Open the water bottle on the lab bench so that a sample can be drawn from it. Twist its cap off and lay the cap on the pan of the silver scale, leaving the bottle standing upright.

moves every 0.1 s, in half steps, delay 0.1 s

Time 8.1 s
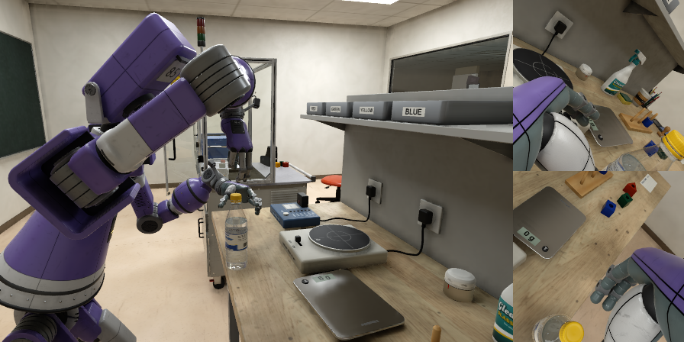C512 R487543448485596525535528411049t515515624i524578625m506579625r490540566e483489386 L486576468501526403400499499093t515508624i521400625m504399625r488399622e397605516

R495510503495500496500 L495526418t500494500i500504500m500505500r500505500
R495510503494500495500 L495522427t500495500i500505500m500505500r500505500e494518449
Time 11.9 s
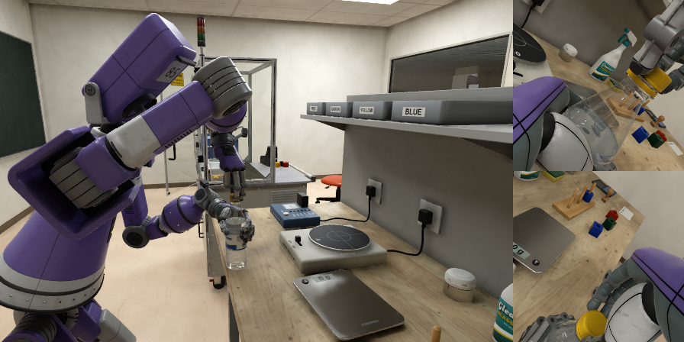C512 R485559451500600500538500408026t516525625i524566626m506566626r490540566e483491404 L485585444501526403400501499026t517473622i521431623m504432624r488423621e395610502

Rt504539482i497479492m499481491r500500497
Rt504539482i497478492m500480491r500500497
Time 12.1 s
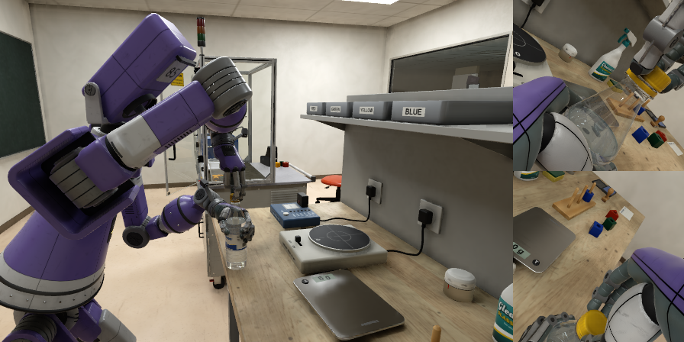C512 R485559451500600500538500407023t516527624i523565625m505565625r490540564e483491405 L485585444501526403400501499026t517473622i521431624m504432624r487423621e395610502

Rr500500497
Rr500500497
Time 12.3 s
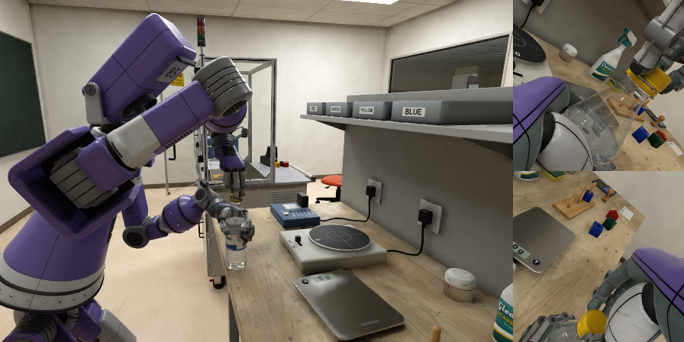C512 R485559451500600500538500407023t516528624i524565625m506565625r490540562e483491405 L485585444501526403400501499026t517472622i521431624m504432624r487423621e395610502

R502500501500492500500r500500497 Lt498469488r501507499
R502500501500454500500
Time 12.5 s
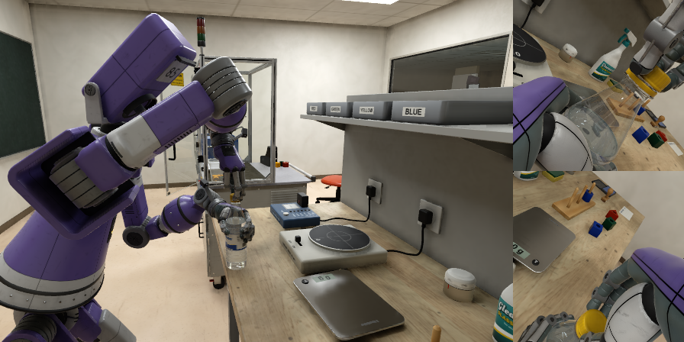C512 R485559451500600500538500408023t517527624i524565625m508565625r490540560e483491404 L485585444501526403400501499026t517472622i521431624m504432624r487423621e395610502

R500500500500412500500r500501497e502492459
R500500497500390500500
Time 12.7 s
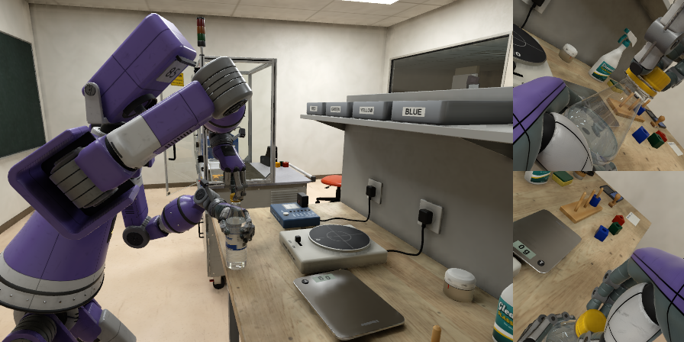C512 R485559451500600500558500418022t521527624i524565625m508564625r490540559e483491401 L485585444501526403400500499026t517472622i521431624m504432624r488424621e395610502

R501500498500390500500t495539482m498483492
R501498498500420500500t489539482m498486493r500501499 Lt497471489
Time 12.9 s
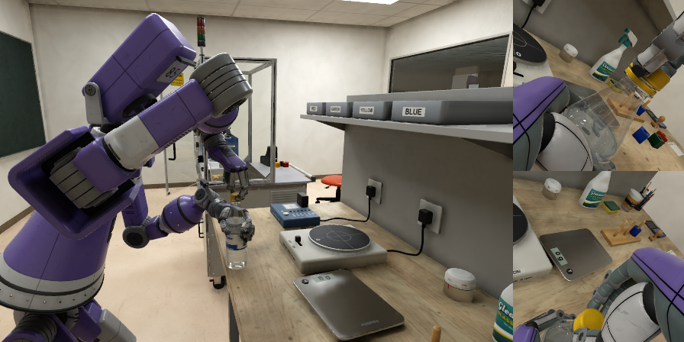C512 R485559450500600500586500448020t528528624i523565625m507561624r490541557e484491393 L485585444501526403400500499025t517472622i521431624m504432624r488424621e395610502

R500498500500448500500
R500498503500466500500t482537482i498476490m500490494r500501499e499500467
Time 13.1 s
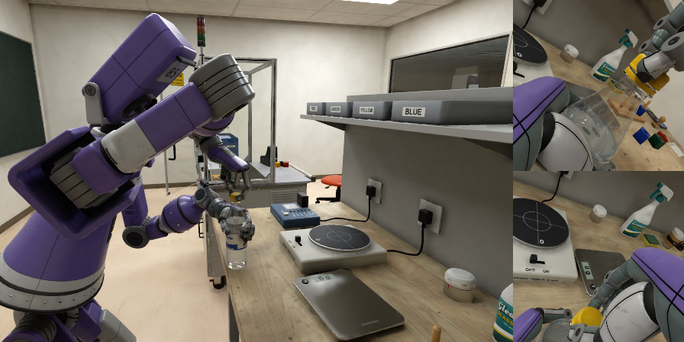C512 R485560450500600500596500472017t532530623i522566626m505559624r490542556e485492388 L485585444502526403400500498025t517472622i521431624m504432624r488424621e395610502

R502496501500470500500
R502496501500476500500t480536482i498475490r499501499
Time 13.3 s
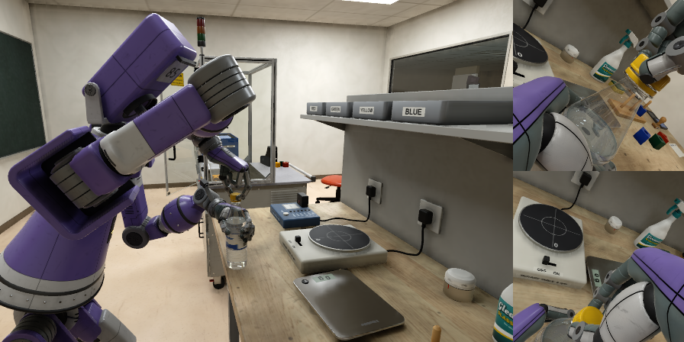C512 R485560450501600500598499483017t531531623i523566626m505559624r490542556e485492385 L485585444502526403400500498025t517472622i521431624m504432624r488424621e395610502

R502498501502482501500
R500498500
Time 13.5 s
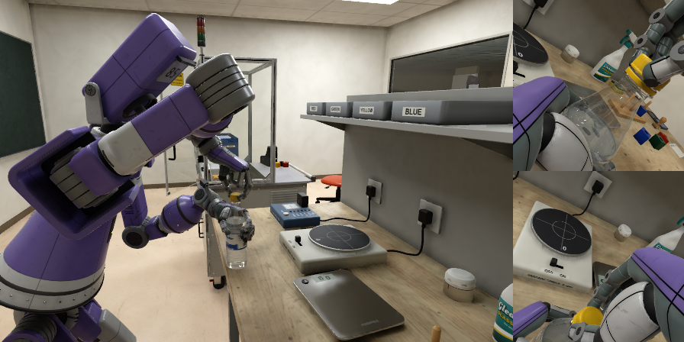C512 R485559450501600500600499490020t526529624i524566626m506562624r490543555e485493384 L485585444502526403400500498025t516471622i521431624m504432624r488425621e395610502

R500500497499496502500t489538482i497478492m499483492
Rt499537483i497482493m499479491
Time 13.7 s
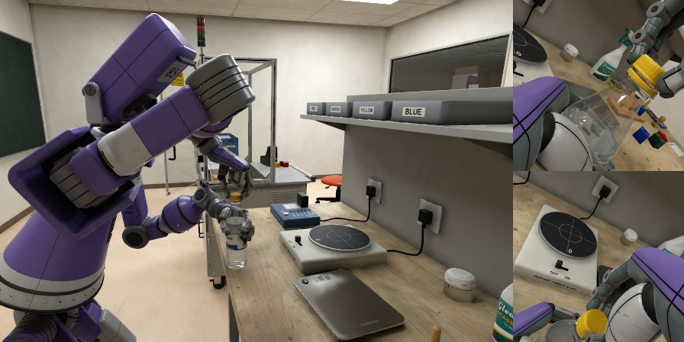C512 R485559450500600501600500493022t508528623i525563625m507567625r489543555e485493383 L485585443501526403400500499025t516471622i521431624m504433624r488425621e395610502

Rt505536484i497484494m498477490
R500500500500500500500t510536485i496486495
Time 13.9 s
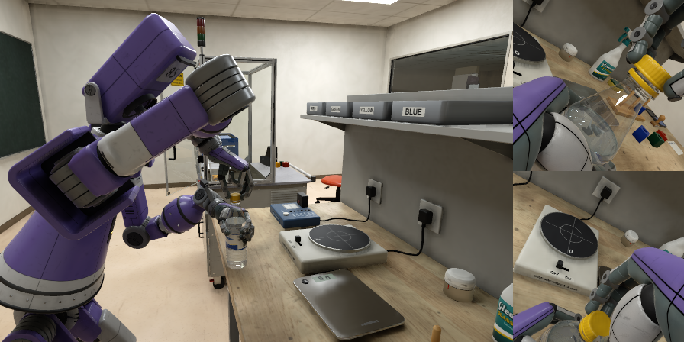C512 R485559451501600500600499494020t502529622i526560624m507567625r489543555e485493383 L485585443501526403400500499025t516471622i521431624m504433624r488425621e396610502

R500500500t513536485
hold
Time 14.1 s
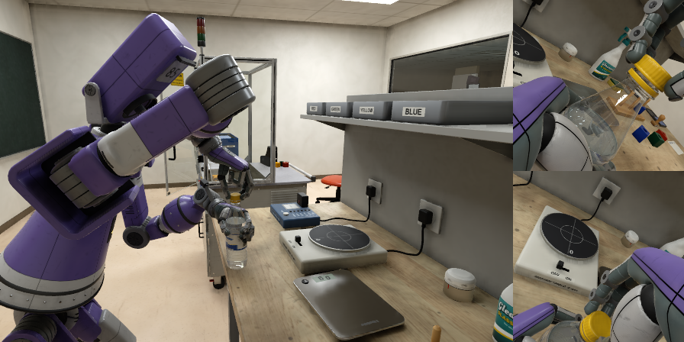C512 R485559451501600501600499494019t502529622i525560624m504567625r489543555e485493384 L485585443501526403400500499025t516471622i521431624m504433624r488425621e396610502

Rt514537485i496485494 Lt497472490i500519495m501511495r500506499
R500500500500500500500
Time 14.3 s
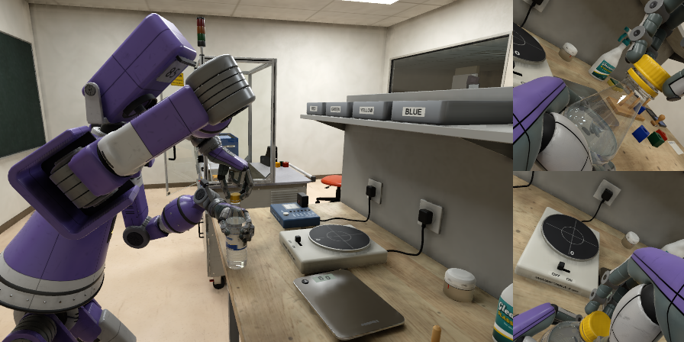C512 R485559451501600501600499494020t505528623i525561625m504566625r489543555e485493384 L485585444500526403400500500025t516471622i521431624m504433624r488425621e396610502

Rt512538483i496483493
hold
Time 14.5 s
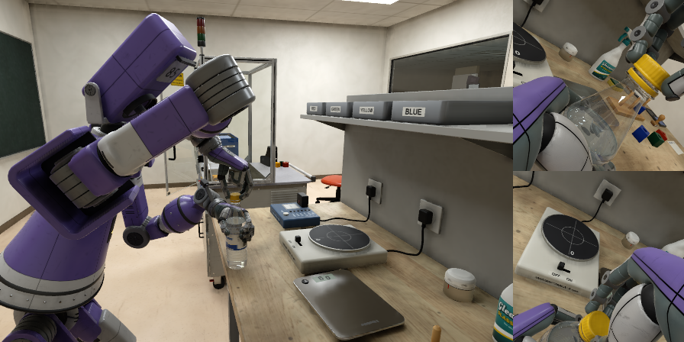C512 R485559451502600501600498495021t507528623i525562625m504565625r489543555e485493384 L485585444500526403400500499024t516472622i522431623m505433624r488425621e396610502

hold
R500500500500500500500t511539483 L502508504
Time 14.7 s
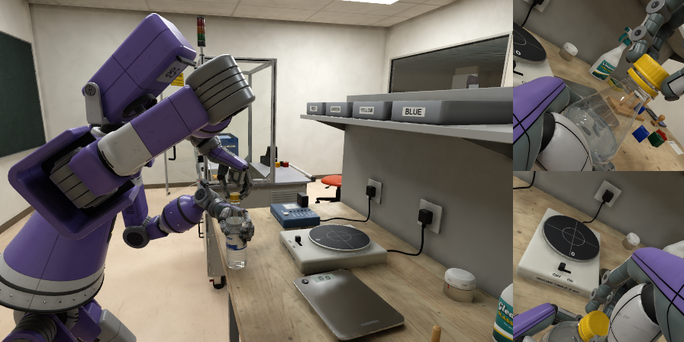C512 R485559451502600501600498495021t509528623i525562625m504565625r489543555e485493384 L485585444500526403400500499024t516471622i522431623m505433624r488425621e395610502

hold
hold
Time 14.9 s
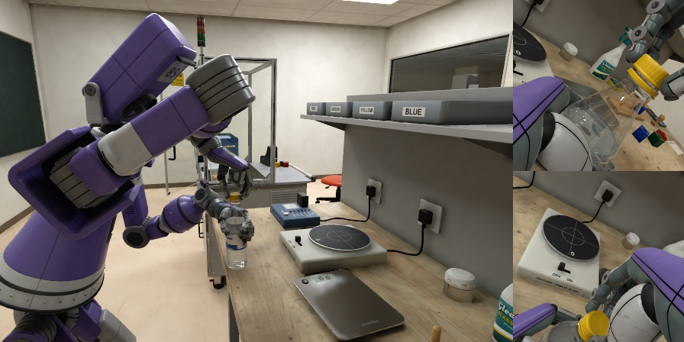C512 R485559451502600501600498495021t510528624i525562625m503565625r489543555e485493384 L485585444500526403400500499024t516471622i522432623m505433624r488425621e395610502

Rt510539482i496481492m502480491
hold
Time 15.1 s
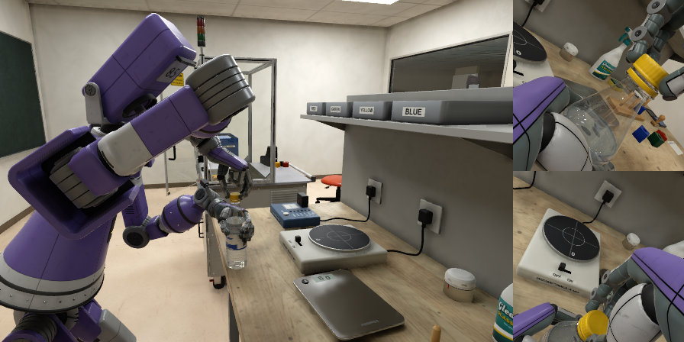C512 R485559451502600501600498495021t512528624i525563625m503565625r489543555e485493384 L485585444501525403400500499024t516471622i522432623m505433624r488425621e395610502

R501500498497490503500t504523492i497488496m501489495
R502500494497466503500t499502500i499499500m499498500
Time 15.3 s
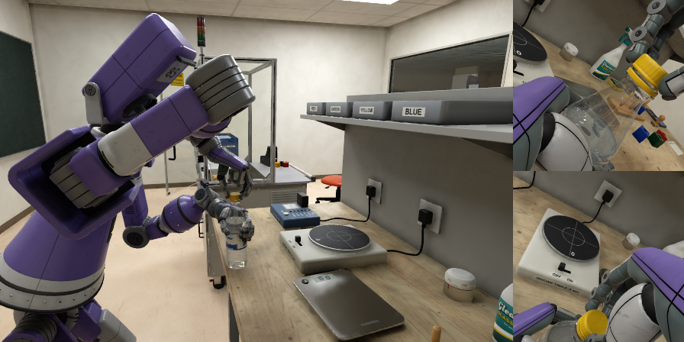C512 R485559451502600501600498496022t513527624i526563625m506565625r489543555e485493383 L485585444501525403400500499024t516471622i522432623m505433624r488425621e395610502

R504500493499442502500t498501500m498499500
R502500494499424502500i500499500 Li498517496r500507498
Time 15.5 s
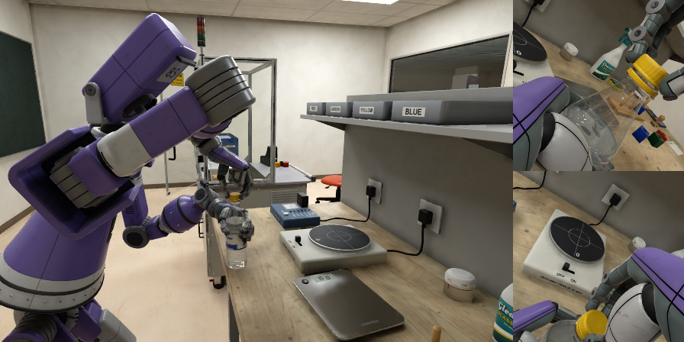C512 R485559451500600500599500511025t514525624i525564626m505565625r489543555e485496376 L485585444501525403400500499024t516471622i522432623m505433624r488425621e395610502

R501500498500414500500e492544406
R500500500502412501500t502507499i498495499m502499499r501497511
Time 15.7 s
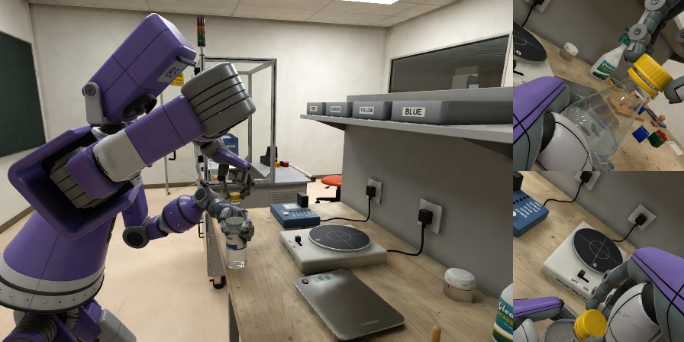C512 R485559450500600499592500540025t512525624i526566626m504565625r489543555e485501366 L485585444501526403400500499024t515471622i521432623m505433624r488425621e395610502

R500500500502412501500t504510498i497492498m502497499r501497509
R500500500502412501500t504515497i497488497m501494498r500499504
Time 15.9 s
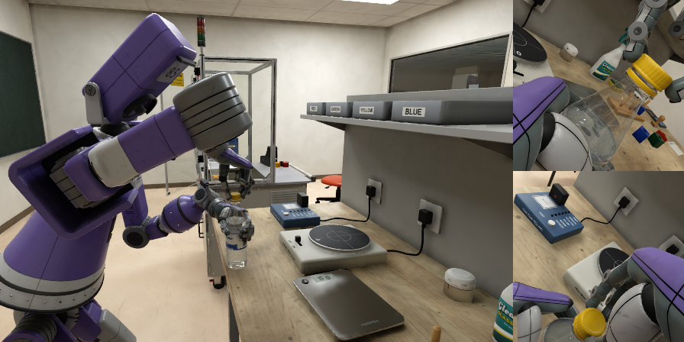C512 R485559450500600500575500567024t513527624i525567626m505565625r490541560e484506358 L485585444501525403400500499024t515472622i521432623m505433624r488425621e395610502

R500500503502412501500t503517496i498487496m500493497r500500497e490538457
R500500503502416501500r500500497
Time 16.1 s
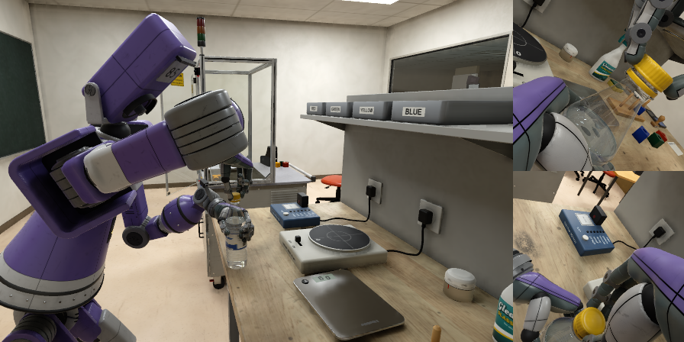C512 R486559450500600500550500587023t514528624i524567626m506564625r490541563e483510353 L485585444501525403400500499024t515472622i521432623m505433624r488426621e395610502

R500500503502432501500t502515496i498489497m500495498r500501497
R502500501502466501500t502512497i498491498m500497499r500501497
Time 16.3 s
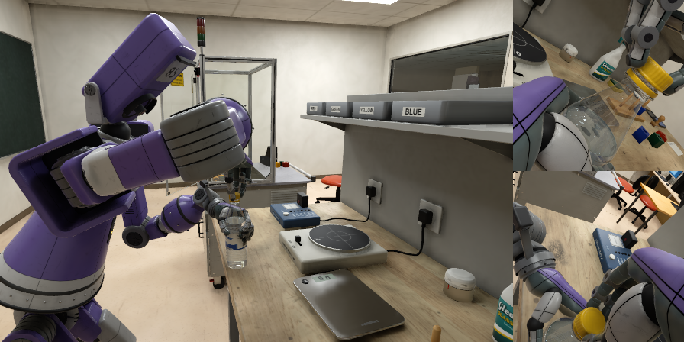C512 R486559451500600500522500598022t514528625i525567626m506563625r490540560e483514352 L485585444501525403400500499024t515472622i521432623m505433624r488426621e395610502

R499500502500490500500t502511497
Rr500501498
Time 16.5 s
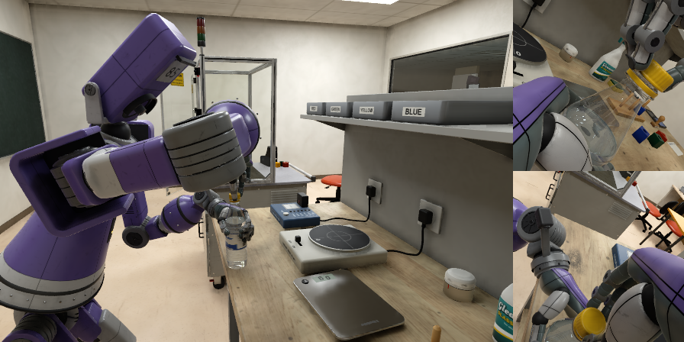C512 R486559451500600500513500599023t514528625i524567626m506564625r490541558e483514352 L485585444501525403400500499024t515472622i521432623m505433624r488426621e395610502

Ri499489497r500501498
R500500500500500500500t501506499i499494499m500498500r500500499
